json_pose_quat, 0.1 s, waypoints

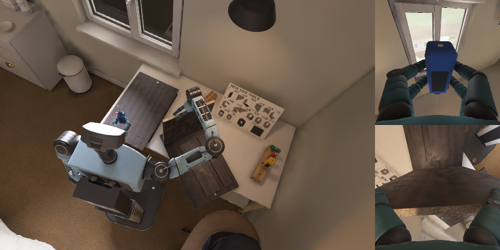R 499 -272 1127, 0 0 -100, -61 79 0, 112, tips 19 -95 112, 19 94 113, -19 94 113, -19 -94 113. L 409 155 952, 93 25 26, -26 97 -2, 34, tips 18 27 131, 19 -23 129, -19 -24 129, -19 27 132. Base. Camera -172 -333 2448, 41 4 -91, 27 -96 8
{"right": {"position": [0.499, -0.272, 1.127], "rotation": [0.001, 0.325, -0.946, 0.000], "gripper": 0.112, "thumb": [0.019, -0.095, 0.112], "index": [0.019, 0.094, 0.113], "middle": [-0.019, 0.094, 0.113], "ring": [-0.019, -0.094, 0.113]}, "left": {"position": [0.409, 0.155, 0.952], "rotation": [0.787, -0.086, 0.603, 0.098], "gripper": 0.034, "thumb": [0.018, 0.027, 0.131], "index": [0.019, -0.023, 0.129], "middle": [-0.019, -0.024, 0.129], "ring": [-0.019, 0.027, 0.132]}, "base": [0.000, 0.000, 0.000]}

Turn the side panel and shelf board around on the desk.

{"right": {"position": [0.529, -0.303, 1.128], "rotation": [-0.002, 0.166, -0.986, 0.001], "thumb": [0.019, -0.094, 0.112], "index": [0.019, 0.093, 0.114], "middle": [-0.019, 0.095, 0.112], "ring": [-0.019, -0.097, 0.110]}, "left": {"rotation": [0.787, -0.087, 0.602, 0.099], "gripper": 0.020, "thumb": [0.018, -0.014, 0.110], "index": [0.020, 0.028, 0.082], "middle": [-0.018, 0.027, 0.083], "ring": [-0.018, -0.029, 0.092]}, "base": [0.000, 0.000, 0.001]}
